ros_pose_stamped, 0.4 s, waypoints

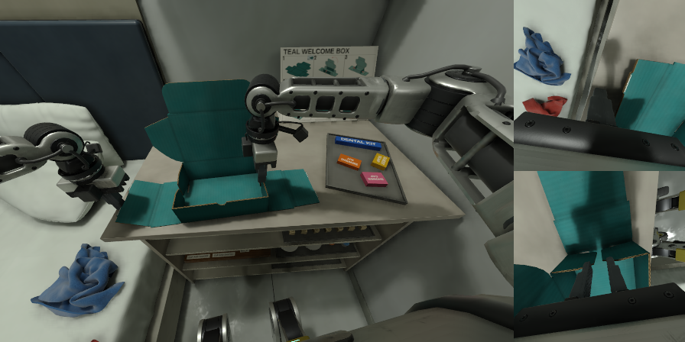R 429 -89 78, 1 0 -100, -100 5 -1, 25. L 449 301 16, 0 0 -100, -4 -100 0, 0. Base. Head -11 46. Camera 118 -16 415, 68 -14 -72, -20 -98 0
right_pose: {position: {x: 0.4289, y: -0.0892, z: 0.0778}, orientation: {x: -0.689, y: 0.725, z: -0.002, w: 0.005}}
right_gripper: {position: 0.0254}
left_pose: {position: {x: 0.4486, y: 0.3006, z: 0.0158}, orientation: {x: -1.000, y: 0.022, z: 0.000, w: 0.001}}
left_gripper: {position: 0.0000}
base: {forward: 0.0000, left: 0.0000, turn_left: 0.000}
head: {pan: -0.199, tilt: 0.800}

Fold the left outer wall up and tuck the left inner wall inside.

right_pose: {position: {x: 0.4284, y: -0.0916, z: 0.0657}, orientation: {x: -0.689, y: 0.725, z: 0.001, w: 0.000}}
right_gripper: {position: 0.0275}
left_pose: {position: {x: 0.4486, y: 0.2860, z: 0.0111}, orientation: {x: -1.000, y: 0.025, z: 0.001, w: -0.010}}
head: {pan: -0.198, tilt: 0.799}
